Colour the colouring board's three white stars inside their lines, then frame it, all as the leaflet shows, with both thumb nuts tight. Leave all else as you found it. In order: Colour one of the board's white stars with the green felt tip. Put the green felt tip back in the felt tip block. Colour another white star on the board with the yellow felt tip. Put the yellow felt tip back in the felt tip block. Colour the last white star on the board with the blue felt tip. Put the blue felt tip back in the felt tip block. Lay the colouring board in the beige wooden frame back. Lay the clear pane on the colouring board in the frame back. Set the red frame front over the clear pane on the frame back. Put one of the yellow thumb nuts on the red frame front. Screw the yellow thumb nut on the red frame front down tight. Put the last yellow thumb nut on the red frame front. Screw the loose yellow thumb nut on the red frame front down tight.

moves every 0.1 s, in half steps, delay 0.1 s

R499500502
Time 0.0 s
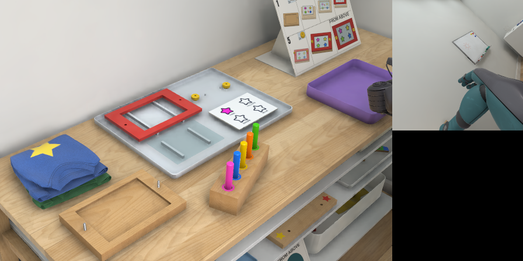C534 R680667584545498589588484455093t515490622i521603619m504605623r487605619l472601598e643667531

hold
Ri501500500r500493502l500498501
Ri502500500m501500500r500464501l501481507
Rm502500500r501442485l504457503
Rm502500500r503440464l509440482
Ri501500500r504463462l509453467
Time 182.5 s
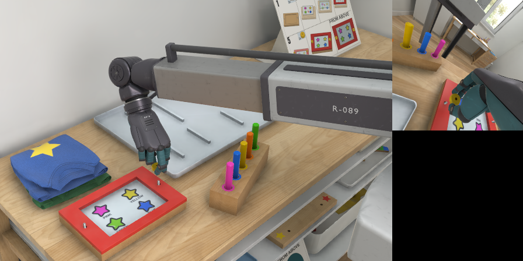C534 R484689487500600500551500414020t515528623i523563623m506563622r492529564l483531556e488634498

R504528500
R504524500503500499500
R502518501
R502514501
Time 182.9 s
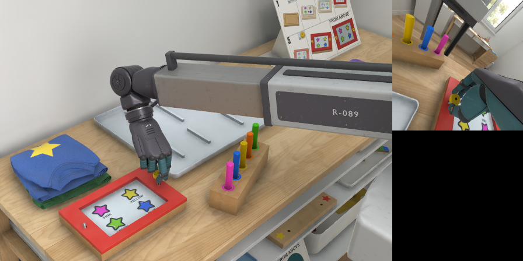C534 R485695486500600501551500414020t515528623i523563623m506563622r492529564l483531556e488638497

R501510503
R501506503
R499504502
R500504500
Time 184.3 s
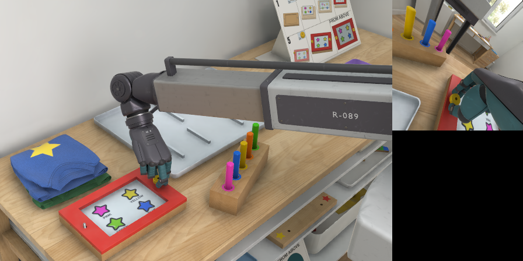C534 R484698486500600501548501412020t515529622i523563623m506563623r492529564l483531556e488642497

R502498501499588502500
R502498501499600502500
R502498501499604502500
R502500501499606502500
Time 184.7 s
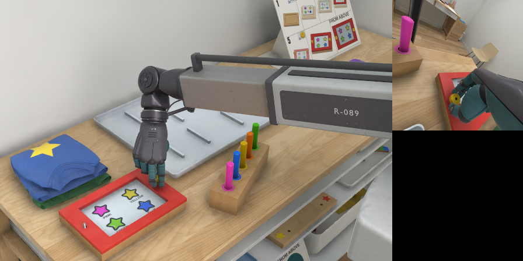C534 R484698487501600501483501401020t515529622i523563623m506564623r492529564l483531556e502641501

R499500502500608500500
R499498502502610501500
R499498502502608501500
R497498501502608501500
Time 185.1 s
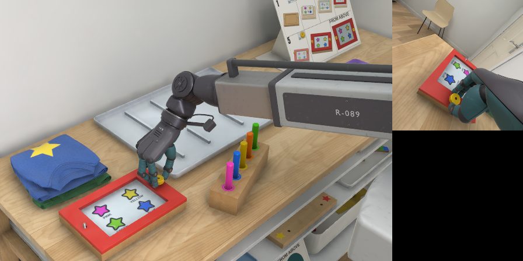C534 R484698487501600500417501444020t515529622i524563623m506564623r492529564l483531556e521641494

R497498501502606501500
R496498503504602502500
R498498504504596502500
R498498504502588501500
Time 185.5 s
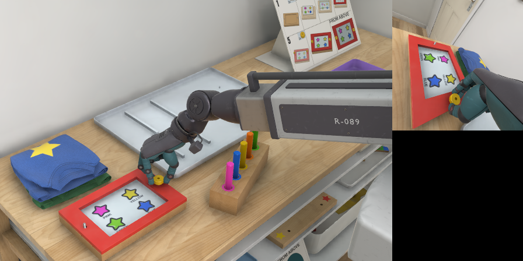C534 R484698487502600500402502518020t515528622i523563623m506563623r492529564l483531556e531639476

R499498506502584501500
R501498507504586500500
R502498505504586500500
R503498504504592500500
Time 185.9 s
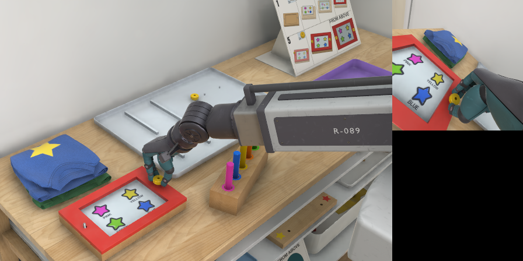C534 R484698487501600499432501573020t516528622i524563623m506563622r492529564l483531556e528639462

R502500501503602499500
R502500501502608501500
R502500501502606501500t501514496i499494499m500495498
R502500501501608498500
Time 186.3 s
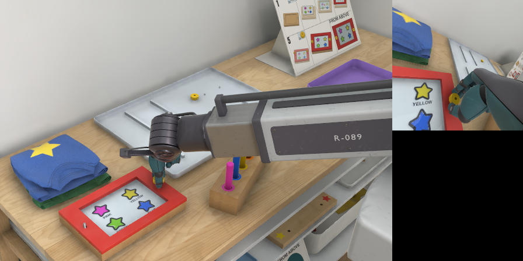C534 R484698487499600500500500600020t516529622i524563623m506563622r492529564l483531556e513640453

R500500500501608498500
R500500500498606499500
R502498501498606499500
R502498501498606499500
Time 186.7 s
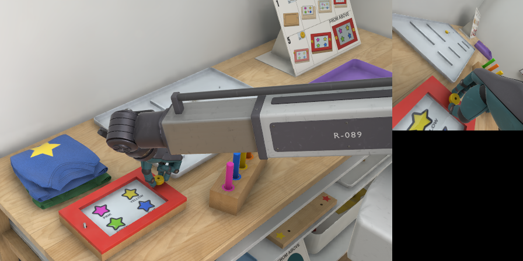C534 R485698487499600501572500569020t516529622i524563623m506563622r492529564l483531556e493641457

R499500502498606499500
R499500502498596499500
R501500503498582499500
R501500503497550501500
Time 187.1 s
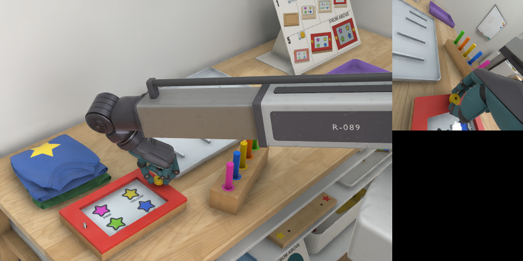C534 R485698487500600502600500502020t515529622i524563623m506563622r492529564l483531556e480642472

R501500503497520501500
hold
hold
Rt502508498i499497500m500497499
R500500500497498501500t500501500i500499500m500499500
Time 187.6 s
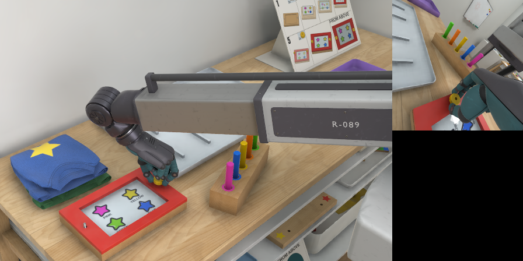C534 R485698487500600501599500486020t514529622i524563623m506563623r492529564l483531556e479642478

Rt500499500i500501500m500501500r500501500
R501498503500492500500r501500500
R501494503500468500500t500499500i500501500m500501500r500499500
R499488502500440500500i500501500m500501500r500499500
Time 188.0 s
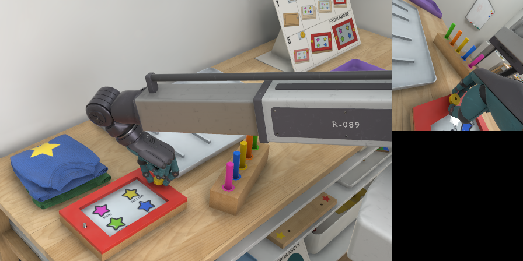C534 R485698487500600500600500493023t514527623i524564623m506565623r493529564l483531557e479642478

R499490502500416500500t500496500i500505500m500504500r499500500
R500496500500400500500t501494499i500511499m500508499r499500503l500500502
R502500501500394500500t501496499i500508499m500507500r499502506l500500509
R502500501500390500500m500504500r499502507l500500506
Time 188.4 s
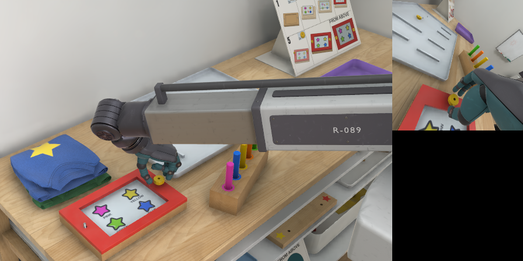C534 R484697487500600500584500555034t515522622i524572623m506571622r492529566l483531558e484640464

R501502503499390502500i499500500r500501504l500501509
R501502503499392502500r500501503
R501500503501392503500i500499500r500501503l500501506
R500498504501390503500r499501503
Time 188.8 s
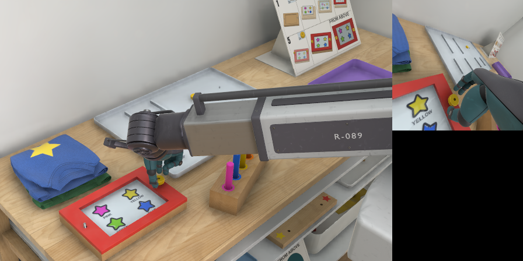C534 R484697487501600500517500599037t515522622i523574623m506573623r492531574l482531567e503639454

R500498504499392502500r499500502
R498500504499392502500r500500502l500501502
R498500504499402502500r500500501
R497500501496412503500
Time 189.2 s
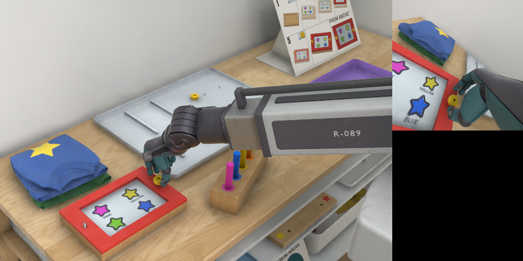C534 R484696487502600500441501581037t515522622i524573622m506573623r491531578l482532570e523638457

R497500501496414503500
R499498502498414504500
R500498500498416504500
R500500500496410503500
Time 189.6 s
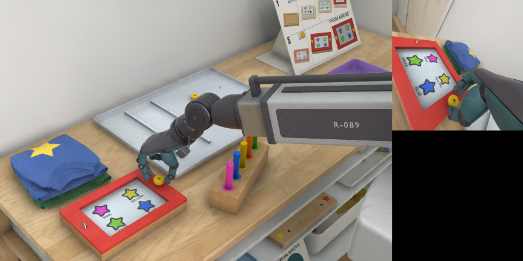C534 R484696487501600501404501529037t515522622i524573622m506573623r491531578l482532570e531638469

R502500501496402503500
R502500501496396503500
R503500504497392501500
R503500504497390501500
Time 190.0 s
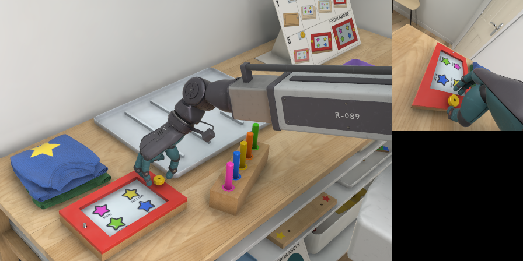C534 R484697486501600502410501457037t515522622i524573622m506573623r491531578l482532570e528639485

R501500503496392500500
R499498502496392498500
R500498504496390498500
R501498503496390498500
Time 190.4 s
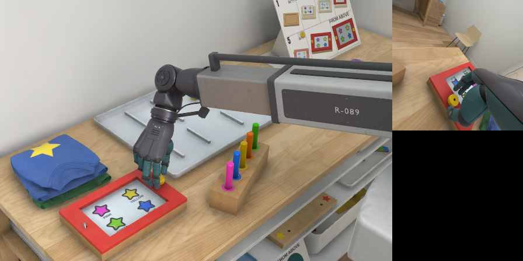C534 R484697486499600502470502405037t515522622i524573622m506573623r491531578l482532570e512640499

R501498503496392498500
R499502502499402497500
R499510502499416497500
R499508502499444497500
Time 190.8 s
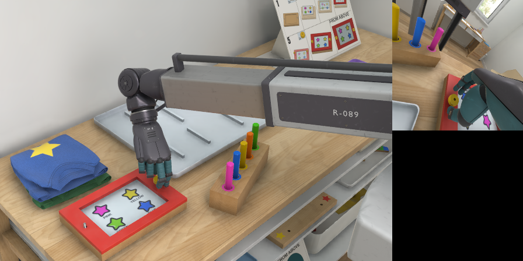C534 R485697487499600501544501410037t515522622i524573622m506573623r491531578l482532570e492640499

R501504503
hold
hold
Ri500502500
R503500504t500504500i500498500m500496500
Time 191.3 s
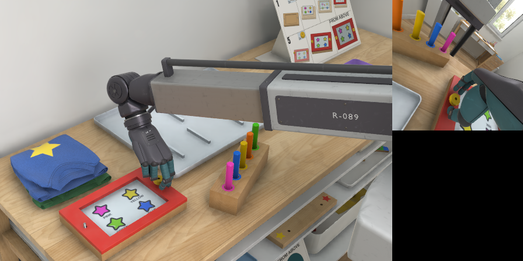C534 R485698487500600501559500419037t515522622i524573622m506573623r491531578l482532570e486642495

Rt500507500i500494500m500493500
R501500503t500510500i500491500m500490500
Rt500504500i500491500m500496500
R499498502500506500500t500498500i500498500m500495500
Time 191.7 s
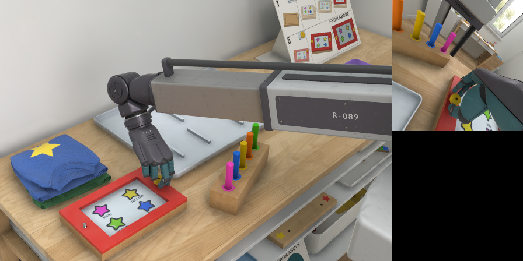C534 R485698487500600501559500419023t515528622i524566623m506566623r491531578l482532570e486642496

R501498503500532500500i500497500m500501500
R501498503500562500500t500505499i499500500m500498499
R501498503499586502500t501510498i499498500m500495498r500499497l501500498
R501498503499600502500t501514496i499496499m500492497r500499496l502499496
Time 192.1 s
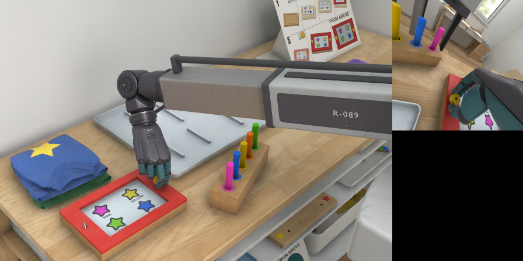C534 R485698487501600501530501405022t515528622i524565623m506566623r491531578l482532570e491642499

R501500503500608500500t501511497i499495499r500499496
R501500503500610500500t501511497i499493499m500492498r500499496l502499496
R501500503501610503500r500499496l501499496
R501500503501608503500r500499496l501499496
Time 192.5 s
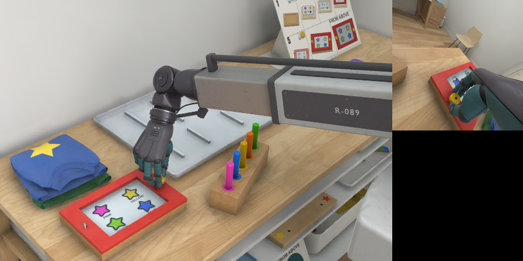C534 R485698487501600500452501412020t515530622i524565623m507565623r492530574l483531565e510641500

R499500502502610501500r500499496l501499496
R499500502502610501500m499493497r500499496l501500497
R496500503502608501500i499495498r500499496l501500497
R497500505503608499500r500499496
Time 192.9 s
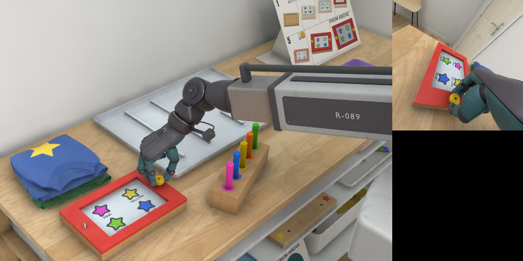C534 R485698487501600500403501475020t516529622i524564623m506564623r492529569l484530560e528640487

R497500505503598499500
R499500506502590501500t500512496m500495498r500500496l500501499
R499500506502586501500
R502500505502584501500
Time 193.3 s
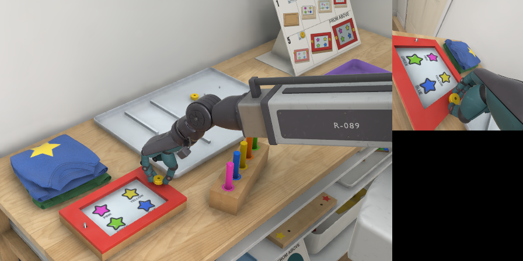C534 R484698487501600499411501545020t516529622i524564622m506563623r492528566l484530557e531639470

R503498506504586500500
R504500505503594499500
R504500502502604501500t499512496r500501497
R504500502503610499500
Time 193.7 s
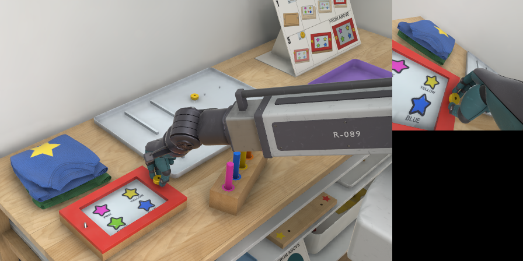C534 R484698487500600499457501590020t516530622i524565622m506564623r492528565l483531557e524639458

R502500501503610499500
R502500501503608499500
R502500501501608498500
R502500501498610499500
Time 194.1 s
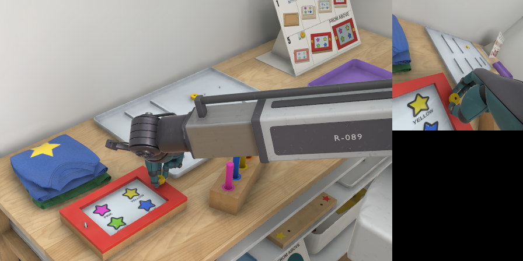C534 R485698487499600501537500593020t515530622i524565622m506564623r492529564l483531556e504641453

R502500501498608499500
R502498501499608497500
R502500501499608497500
R501500503498596499500
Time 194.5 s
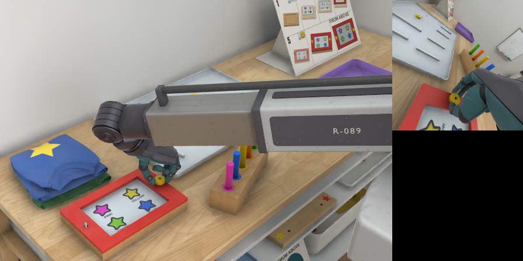C534 R485698487500600501593500536020t515530622i524565622m506565623r492529564l483531556e485641464

R499500502498582499500
R501502503500552500500
R501500503500520500500t500509497i499495499m500494498
R500500500t500508498m500495499
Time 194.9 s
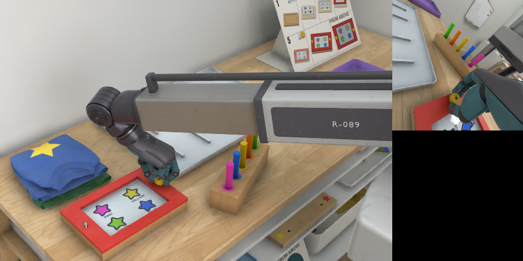C534 R485698487500600501599500486020t514530621i524565622m506565623r492529564l483531556e479642478

Rt501507498i500496500
Rt500506499i500496500m500496499r500500499
Rt500503499i500498499m500498499
R501502503500498500500t499500500i499500500m500500499r499500500l499500500
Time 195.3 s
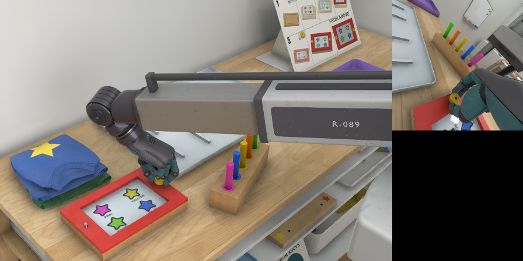C534 R485698487500600501599500486020t515530622i524565623m506565623r492529564l483531556e479642478

Ri499501500m500501500r499500500l500500499
R500500500499496502500t500499500m500501500r500500499l501500500
R500494500499474502500i500501500m500501500r501500500l501500500
R501488503500446500500t500497500i500502500m500502500
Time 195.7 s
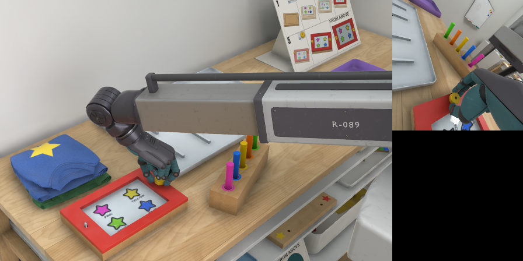C534 R485698487500600500600500490023t514529622i524567623m506567623r492529564l483531556e479642478

R501490503500420500500t500494500i500506499m500507500r500500503l500500502
R502496501500402500500i500507500m500506500r499501505l500500509
R502500501500394500500t501496500i500504500r499501505l499500507
R501500503500392500500l499501509
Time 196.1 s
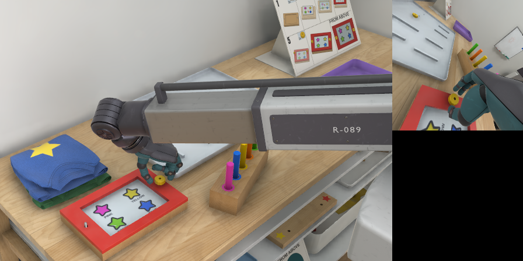C534 R485697487500600500586500551035t514523622i524573623m506573623r492529569l483531561e484640465

R501500503500392500500r499501503
R503500504500390500500r500501503l500502504
R503500504501390503500r500501503l501501502
R501498503501390503500r500501503l501501502
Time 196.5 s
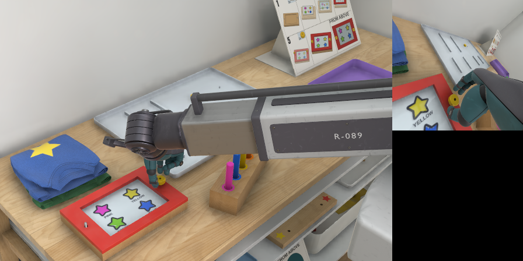C534 R485697487501600500521500598036t515522622i524573623m506573623r492531574l482532567e502640454

R500498504499390502500
R499498506499392502500r499500502l500500502
R499500506499400502500l500500502
R498500504499408502500r500500501
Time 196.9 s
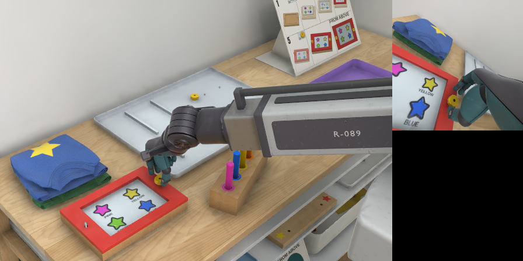C534 R484696487501600500444501583036t515522622i524573623m506573623r491531577l482532569e522638457

R497500501496414503500r500500501
R500500500496416503500
R499498502498416504500
R499498502498410504500
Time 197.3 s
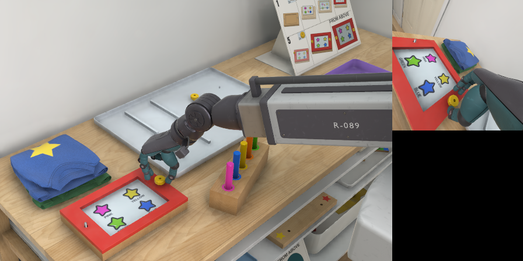C534 R484696487502600501405501533036t515522622i524573623m506573623r491531578l481532570e531638468

R502500501496404503500
R504500502496396503500
R503500504497392501500
R500500504497390501500
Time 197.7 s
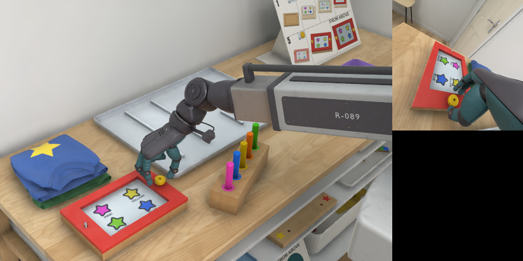C534 R485697487500600502408501461036t515522622i524573623m506573623r491531578l481532570e529639485

R500500504496392500500
R501498503496390498500
R499498502496392498500
R499498502496390498500
